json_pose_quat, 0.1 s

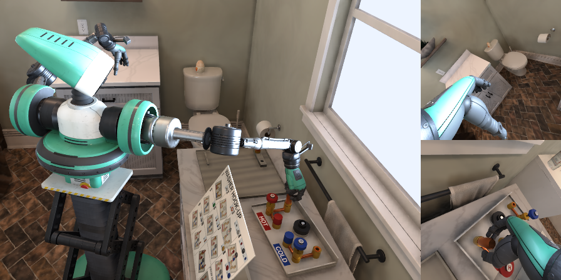R 197 -776 921, 21 22 -95, -68 -67 -30, 31, tips 16 22 124, 24 68 125, 7 68 126, -10 43 56, -22 42 51. L 490 83 1237, 0 0 -100, -100 0 0, 96, tips 15 12 123, 21 -106 124, 4 -106 125, -13 -107 122, -28 -104 102. Base. Camera -918 -646 1884, 81 16 -56, 22 -97 4
{"right": {"position": [0.197, -0.776, 0.921], "rotation": [0.143, -0.911, 0.383, -0.057], "gripper": 0.031, "thumb": [0.016, 0.022, 0.124], "index": [0.024, 0.068, 0.125], "middle": [0.007, 0.068, 0.126], "ring": [-0.010, 0.043, 0.056], "little": [-0.022, 0.042, 0.051]}, "left": {"position": [0.490, 0.083, 1.237], "rotation": [0.001, 0.707, -0.707, 0.000], "gripper": 0.096, "thumb": [0.015, 0.012, 0.123], "index": [0.021, -0.106, 0.124], "middle": [0.004, -0.106, 0.125], "ring": [-0.013, -0.107, 0.122], "little": [-0.028, -0.104, 0.102]}, "base": [0.000, 0.000, 0.000]}

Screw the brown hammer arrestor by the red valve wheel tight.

{"right": {"position": [0.198, -0.777, 0.921], "rotation": [0.151, -0.973, 0.171, -0.023], "gripper": 0.030, "thumb": [0.016, 0.023, 0.124], "middle": [0.007, 0.069, 0.126], "ring": [-0.010, 0.043, 0.057], "little": [-0.022, 0.042, 0.050]}}
